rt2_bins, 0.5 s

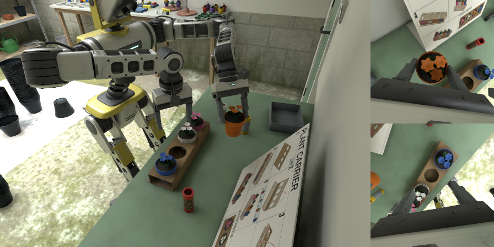R 421 -124 201, 0 1 -100, -51 -86 0, 89. L 560 20 190, 43 -32 -85, -61 -80 -1, 72. Base. Camera 828 -569 664, -50 61 -62, 79 61 -3

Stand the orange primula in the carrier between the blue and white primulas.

0 142 74 154 128 128 128 49 51 60 127 127 128 75 93 128 128 128
